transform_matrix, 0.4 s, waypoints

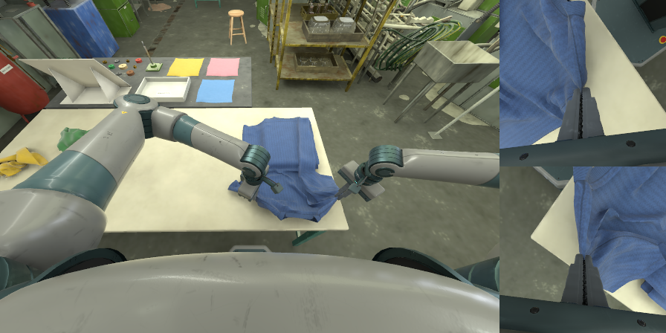R 378 -364 925, 2 1 -100, 86 51 2, 2. L 379 -18 926, 2 -1 -100, -86 50 -2, 2. Base. Head 0 58. Camera 125 -3 1558, 53 0 -85, 0 -100 0
right matrix: -0.510 0.860 0.020 0.378 0.860 0.510 0.011 -0.364 -0.001 0.023 -1.000 0.925; gripper: 0.002
left matrix: -0.504 -0.864 0.017 0.379 -0.864 0.504 -0.010 -0.018 0.000 -0.020 -1.000 0.926; gripper: 0.002
base: 0.000 0.000 0.000
head: -0.002 1.011

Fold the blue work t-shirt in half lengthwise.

right matrix: -0.366 0.929 0.060 0.415 0.931 0.366 0.006 -0.372 -0.016 0.058 -0.998 1.000; gripper: 0.001
left matrix: -0.359 -0.931 0.066 0.414 -0.933 0.360 -0.004 -0.011 -0.020 -0.063 -0.998 1.001; gripper: 0.000
